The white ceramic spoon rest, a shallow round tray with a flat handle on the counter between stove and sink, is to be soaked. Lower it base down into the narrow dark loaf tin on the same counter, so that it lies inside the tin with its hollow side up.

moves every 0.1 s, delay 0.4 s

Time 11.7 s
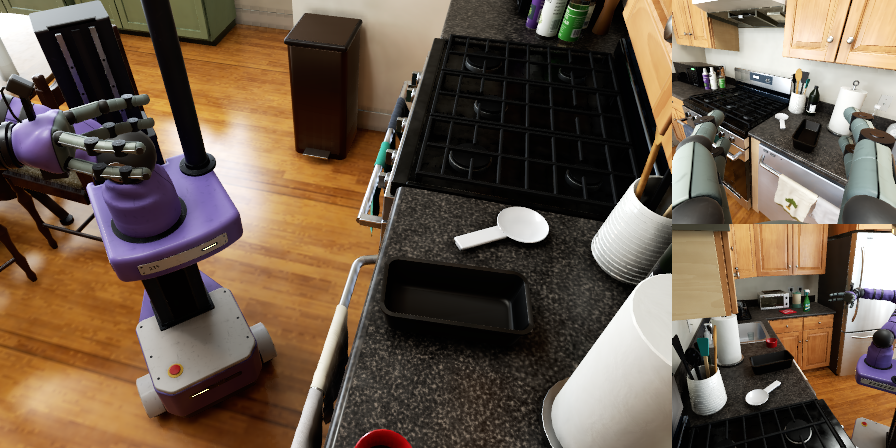C547 R435597386596507526527487405126t518426647i518574647m482574647r482426647e316606427

hold
R506502501500500502500t500506500i500494500m500494500r500506500
R516504504499500505500t500512500i500489500m500489500r500511500
R528508507497500510500i500489500m500489500r500511500
R538512509497500513500t500509499i500489499m500489499r500511499
R546514510496501515500t500506500i500489500m500489500r500511500
R549516510496501516500t500505500i500489500m500489500r500511500
R550517511496501516500t500506500i500488500m500488500r500512500
R550517511496501516500t500507500i500489500m500489500r500511500
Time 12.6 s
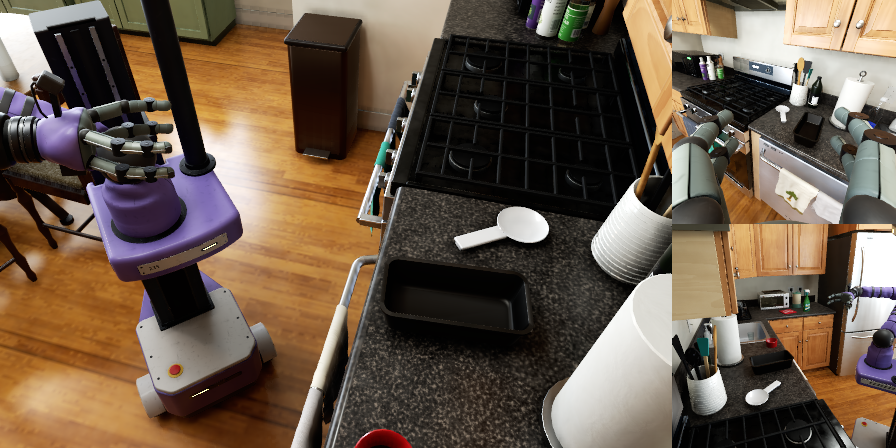C547 R447601389594521526529488405106t518439647i518561647m482561647r482439647e324595425

R550517512496500516500t500508500i500489500m500489500r500511500
R550518511497500516500t500508500i500488500m500488500r500512500e561466501
R549519510497501515500t500508500i500489500m500489500r500511500e564471505
R549520511496501515500t500509500i500495500m500495500r500505500e568475511
R549520512496501515500t500509500i500496500m500496500r500504500
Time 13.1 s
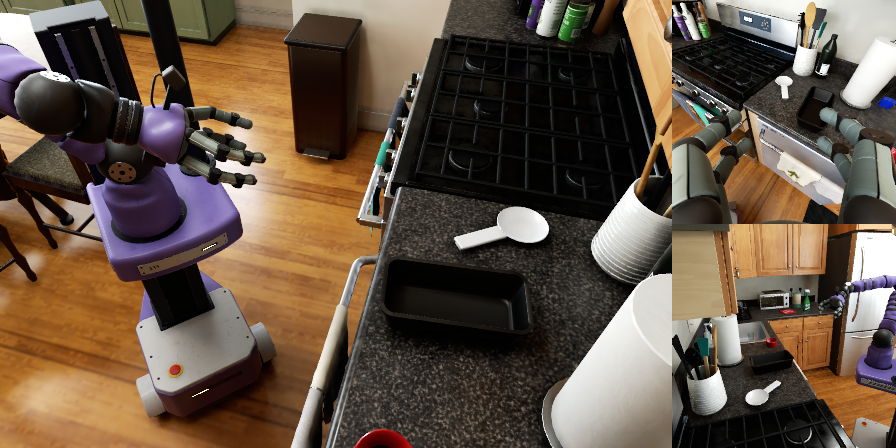C547 R471611394585548523531489406082t518447647i518546647m482546647r482454647e345575424

R549521511496501514500t500510500
R548522510497500514500t500509499i500484497m500484497r500516497
R548523510497500514500t500502500i500499500m500499500r500501500
R548524511496500513500t500501500
R547525511496501512500
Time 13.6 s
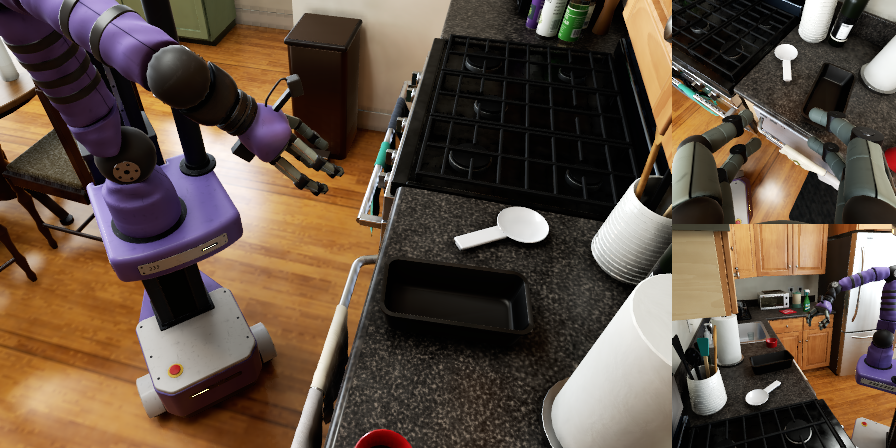C547 R499622400567573518533493406058t518461647i518535647m482535647r482465647e382559429

R546526510497501512500e570525522
R547527510497500512500
R546528510497500512500
R544529509497501511500
R544531509497501511500
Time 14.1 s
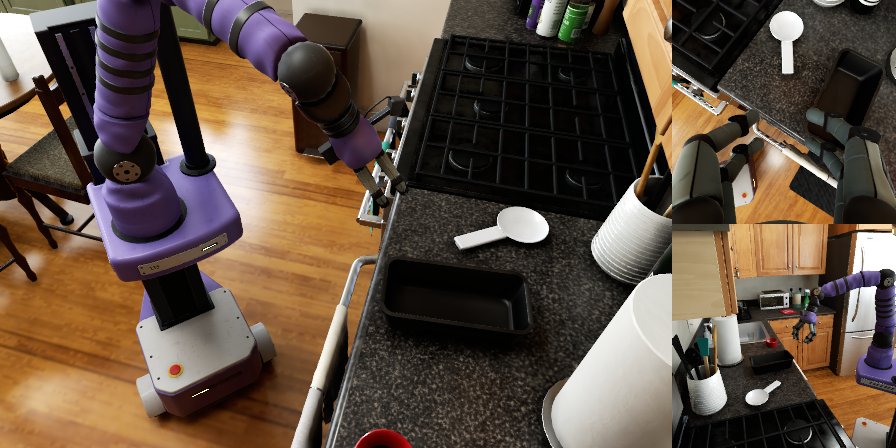C547 R527638407543589512534496406051t518466647i518533647m482533647r482467647e434565447

R543533510497500510500
R541535509498500509500
R538535508498500508500
R533534507498500507500
R526530506499500505500
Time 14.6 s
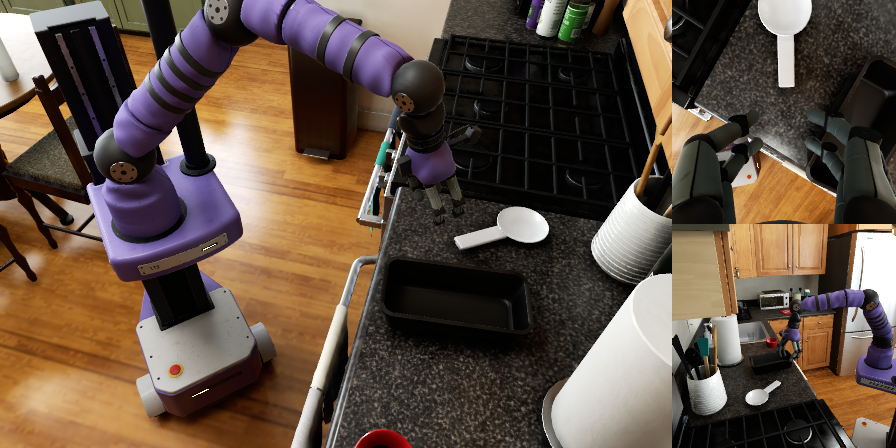C547 R552655412522597506534498406051t518466647i518533647m482533647r482467647e465589449

R518523504500500502500
R512517503500500501500
R506509502
hold
hold
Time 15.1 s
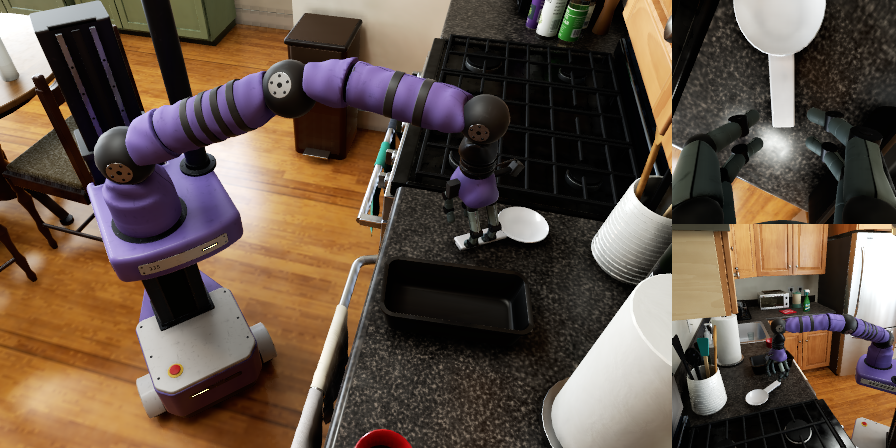C547 R566672415509600503534500406051t518466647i518533647m482533647r482467647e481612440

hold
R501500500i500499500m500499500r500501500
R502503501t500505500i500495500m500495500r500505500
R503507502
R504508503t500505500i500495500m500495500r500505500
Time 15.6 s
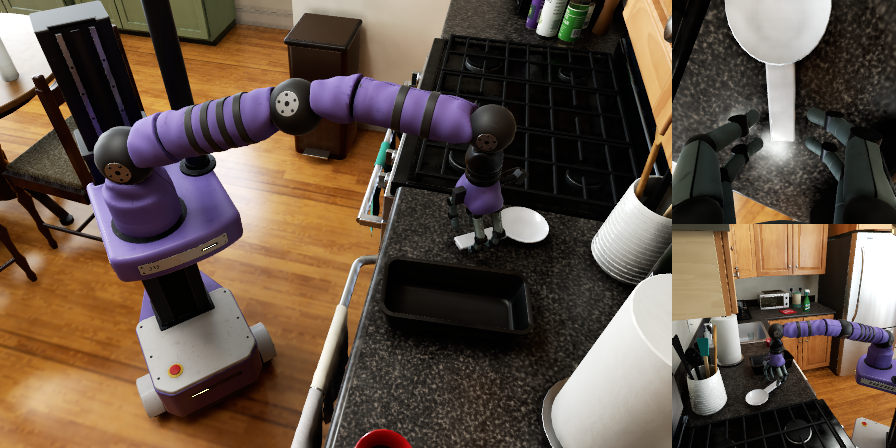C547 R569676416509600503534500406051t518466647i518533647m482533647r482467647e484619437

R504509502t500505500i500494500m500494500r500506500
R502509501t500505500i500495500m500495500r500505500
R501506501t500505500i500495500m500495500r500505500
R500502501t500505500i500494500m500494500r500506500
Rt500505500i500495500m500495500
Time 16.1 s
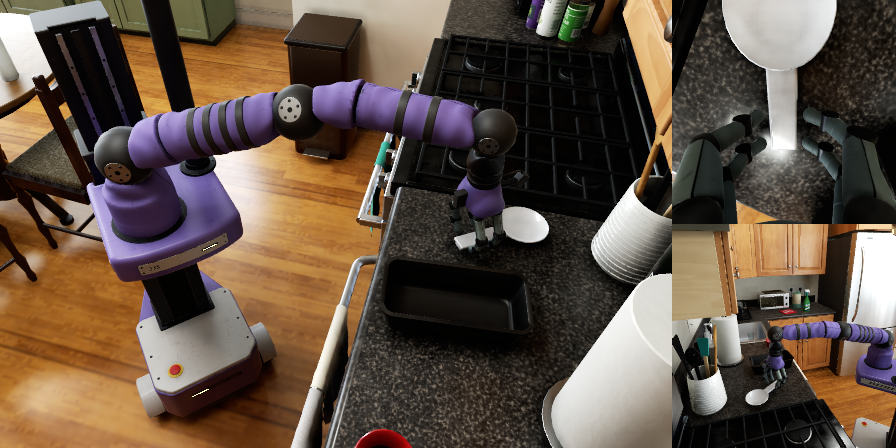C547 R570679417509600503534500406041t518471647i518529647m482529647r482471647e484621437

Rt500501499i500498499m500498499r500502499
Rt500510497i500485495m500485495r500515495
R498500500t500520492i500472488m500472488r500528488
R499500501t500526489i500465482m500464482r500536482
R501499502
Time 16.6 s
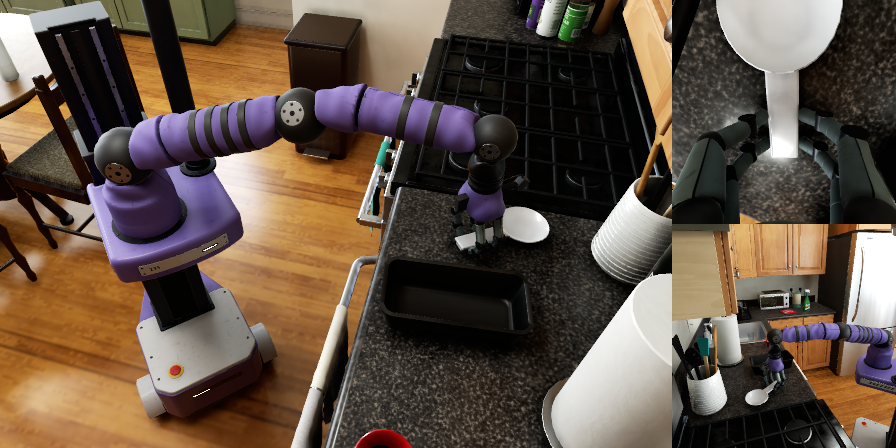C547 R571681417509600503534500406031t518476647i518523647m482523647r482476647e485623436

R501499503i500466483
R500499503r500534483
R499497500
R496490495500501500500
R491480494500502500500
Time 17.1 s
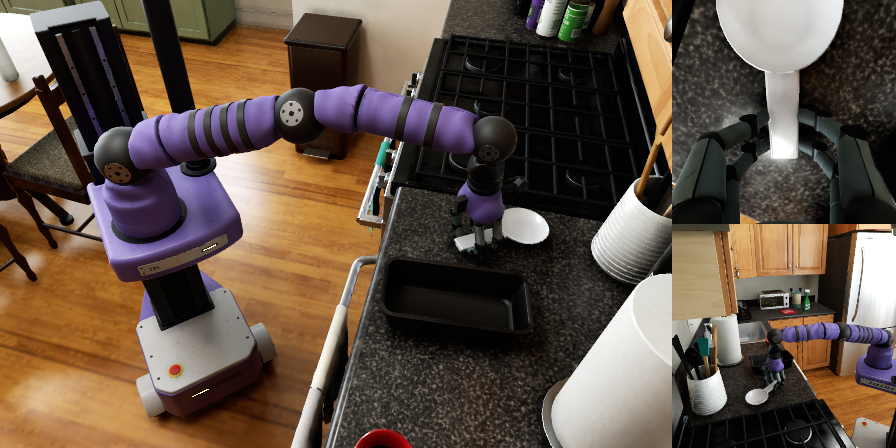C547 R571681417509600503534500406027t518478646i518522646m482522646r482478646e485623436

R484471490500504500500
R478466484500507500500e487467511
R473465476500510500500
R470469470500512500500
R469475463500513500500
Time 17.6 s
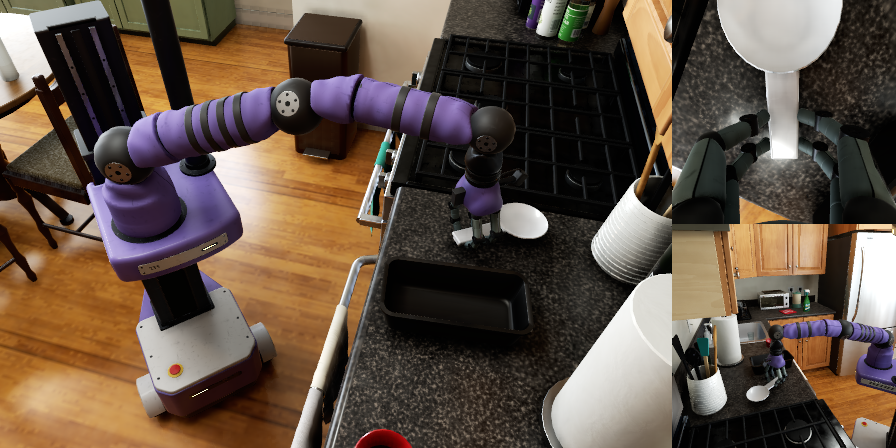C547 R567674415509600503531500405027t518478646i518522646m482522646r482478646e482615439

R470482459500514500500
R471489458500514500500
R472495458500514500500
R476499463499512500500e495494492
R480503469499510500500e498498494
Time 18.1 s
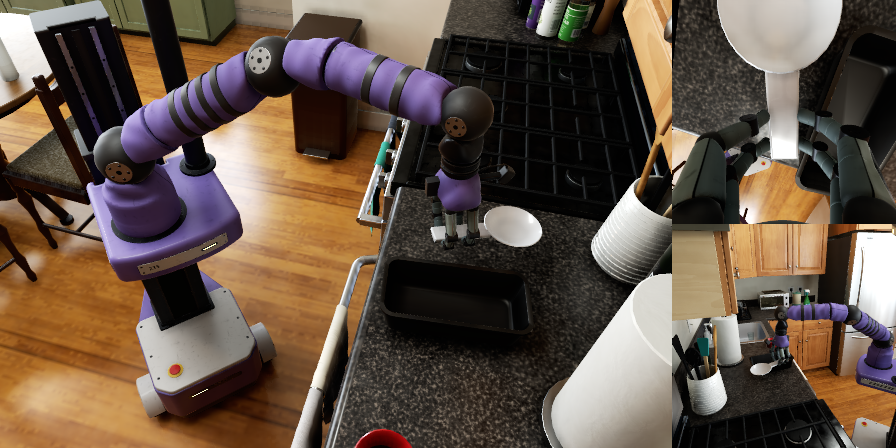C547 R551658397509600501508500400027t518478646i518522646m482522646r482478646e474599439

R486505479500507500500e499499495
R490504486500505500500
R495503493
hold
hold
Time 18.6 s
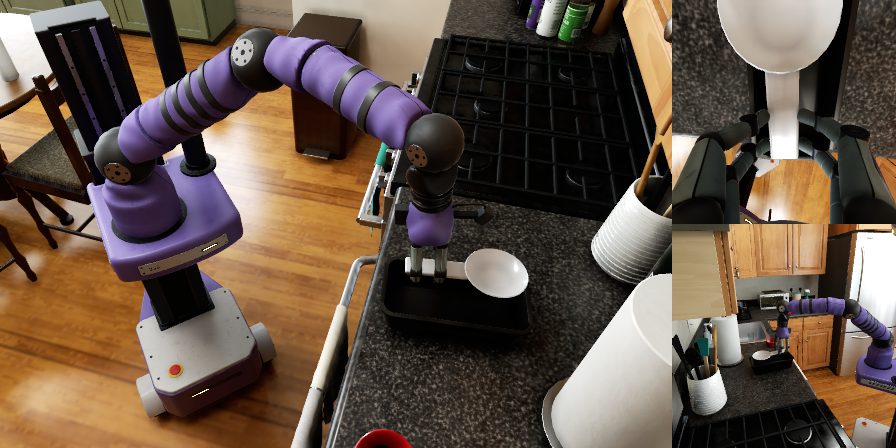C547 R539659378509600499487500401027t518478646i518522646m482522646r482478646e471595434

hold
hold
hold
hold
hold
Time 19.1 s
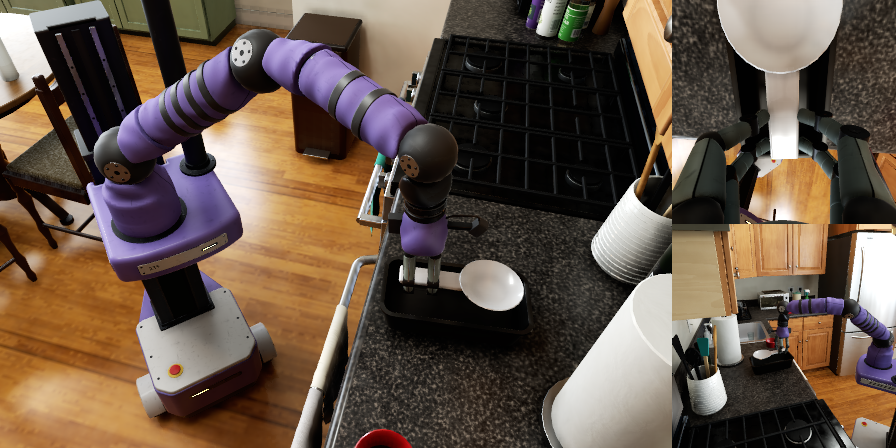C547 R538660377509600499485500401027t518478646i518522646m482522646r482478646e471595434

R499505501500500499500
R500512501
R500518501
R500523500500500501500
R500523500500500503500
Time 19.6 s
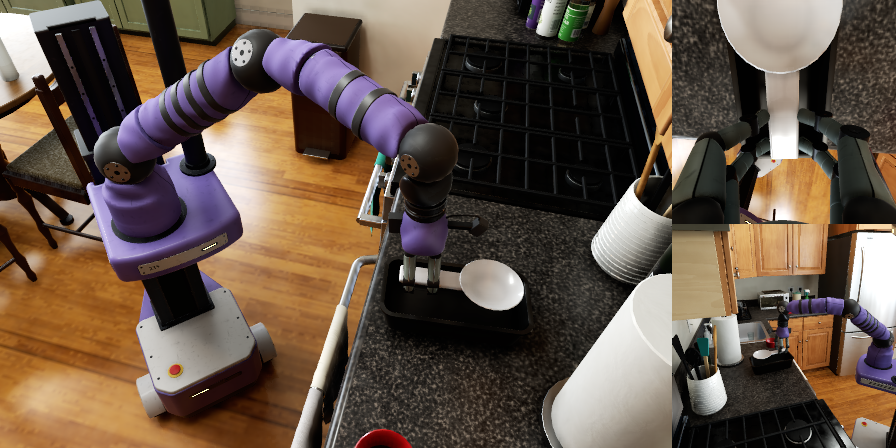C547 R538660377509600499485500401027t518478646i518522646m482522646r482478646e471595434

R501521500500500503500
R500516500500500502500
R499513500500500501500
R500509500
R500507500
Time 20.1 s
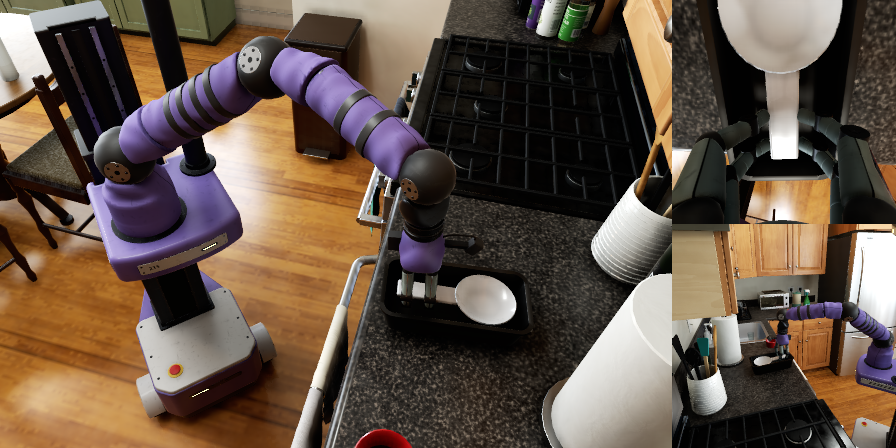C547 R538671377506600499486500401027t518478646i518522646m482522646r482478646e473599435

R500504500500500500500
hold
hold
hold
Rt500513496i500481494m500481494r500518494
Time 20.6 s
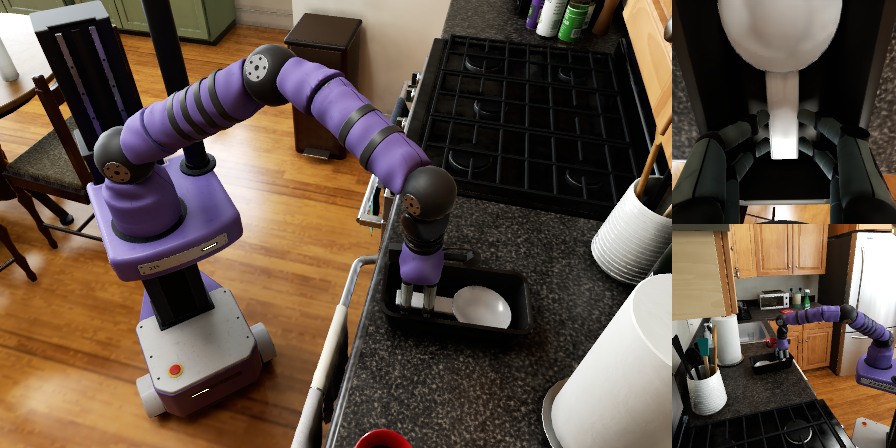C547 R538678377505600499486500401027t518478646i518522646m482522646r482478646e475602434

R500496500t500500499i500499500m500499500r500501500
R499487500t500499500i500501500m500501500r500499500
R499476500t500498500i500501500m500501500r500499500
R498463501500500499500t500499500i500501500m500501500r500499500e493489501
R496455502499500497500t500498500i500502500m500502500r500498500
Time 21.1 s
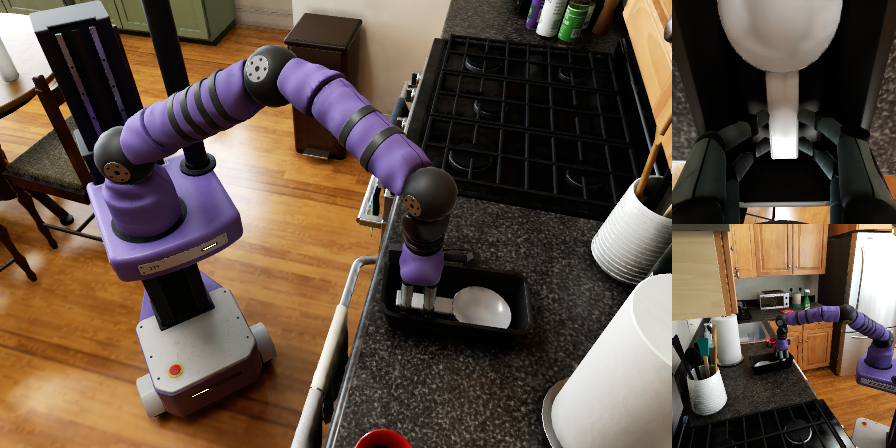C547 R538677377504600499485500401029t518477646i518522647m482522647r482477646e475602434

R490456505496500491500t500492500i500509500m500509500r500492500
R483462508493501485500t500486500i500514500m500514500r500486500
R478470511492500483500t500482500i500518500m500518500r500482500
R475479512491500484500t500484500i500518500m500517500r500483500
R474485511491500484500r500488500
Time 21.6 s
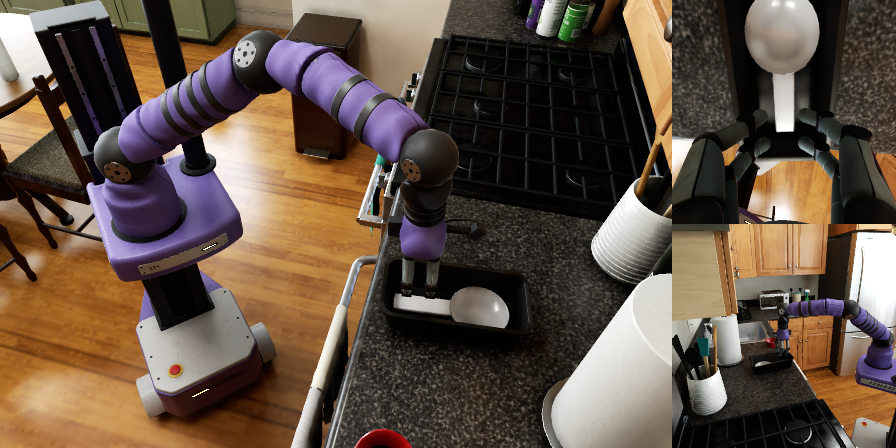C547 R537660377509600497486499401034t518475646i518524647m482525647r482475647e472596435

R473487512492500483500t500495500e443466517
R474490511492501483500e441471508
R476492511492501484500
R479493509493500487500
R483494507494500489500
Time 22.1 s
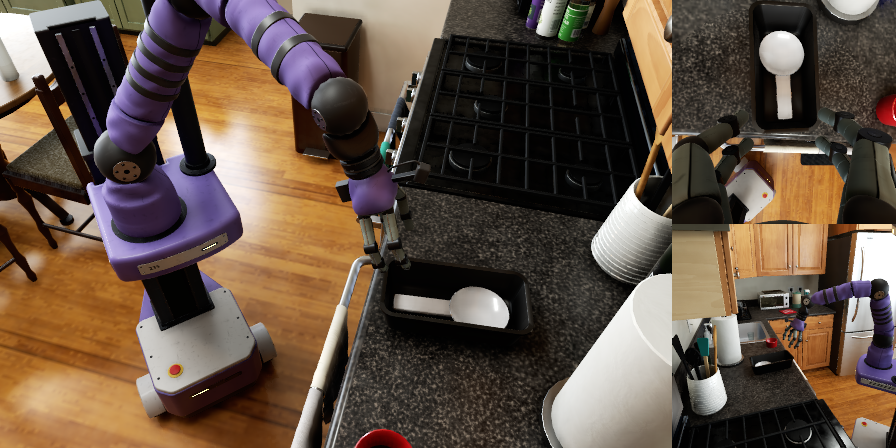C547 R523646384543588481483488402078t518453646i518547647m482547647r482453647e439568452

R489496505496500492500
R492498504498500495500
R497499502499500497500
hold
hold
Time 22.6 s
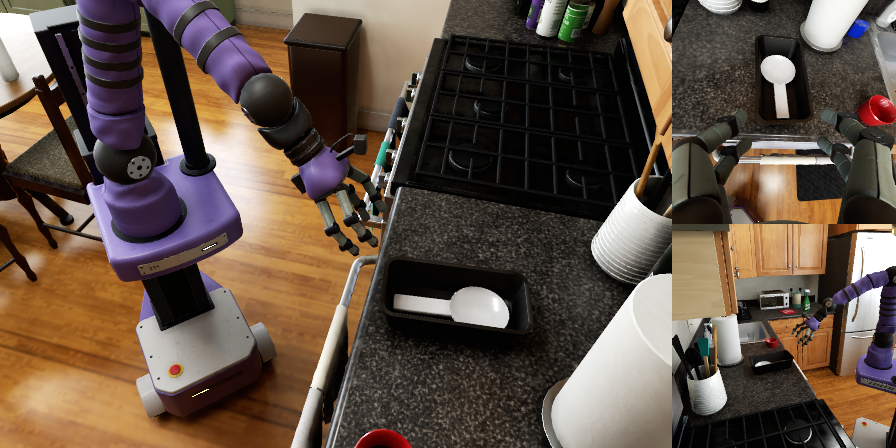C547 R514642388562573472479481404079t518452646i518548647m482547647r482452647e415559447

hold
hold
hold
hold
hold
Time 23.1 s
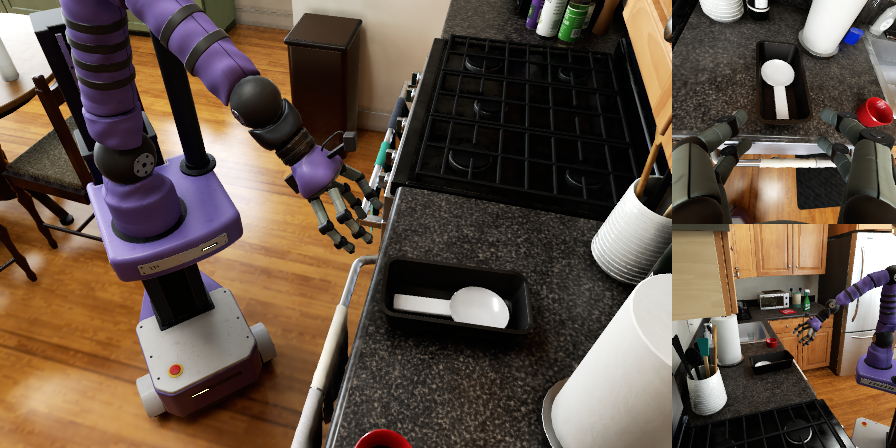C547 R513642388564571471478481404079t518452646i518548647m482547647r482452647e409558444

hold
hold
hold
hold
hold
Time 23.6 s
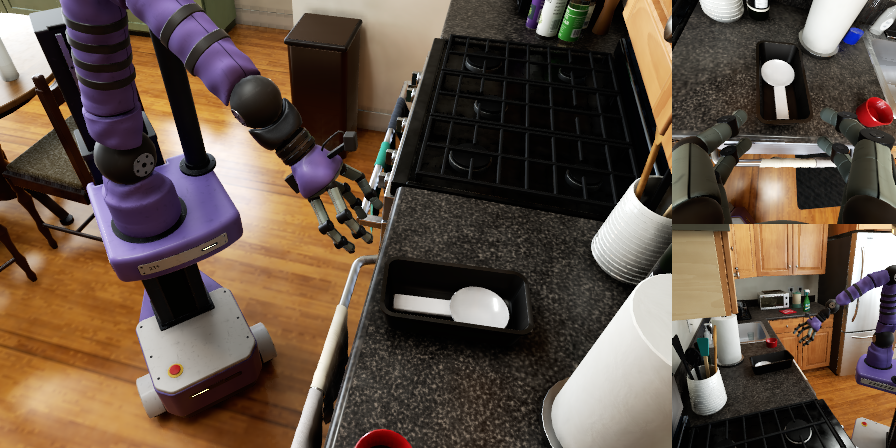C547 R513642388564571471478481404079t518452646i518548647m482547647r482452647e409558444

hold
hold
hold
hold
hold
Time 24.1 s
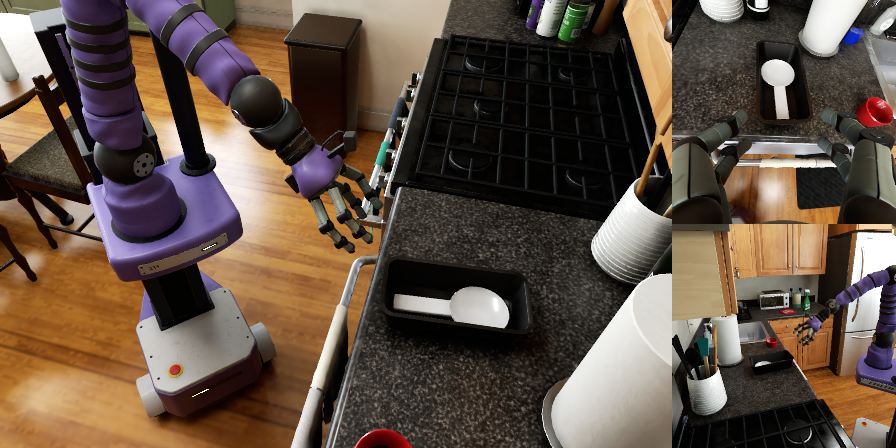C547 R513642388564571471478481404079t518452646i518548647m482547647r482452647e409558444

hold
hold
hold
hold
hold
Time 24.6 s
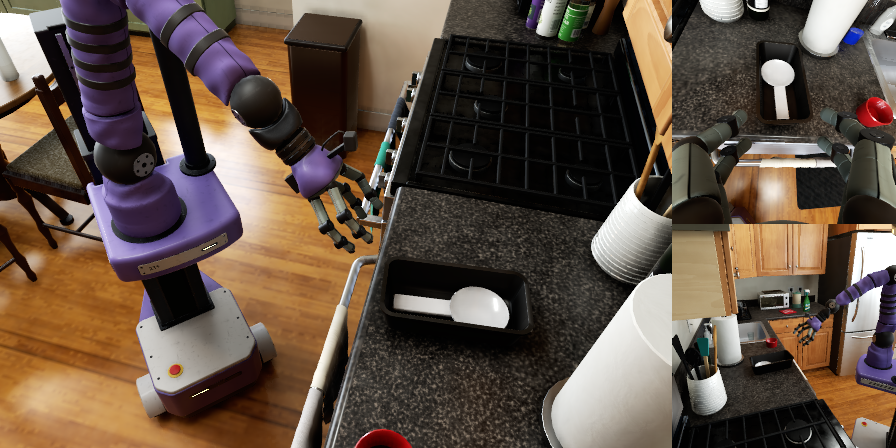C547 R513642388564571471478481404079t518452646i518548647m482547647r482452647e409558444

done
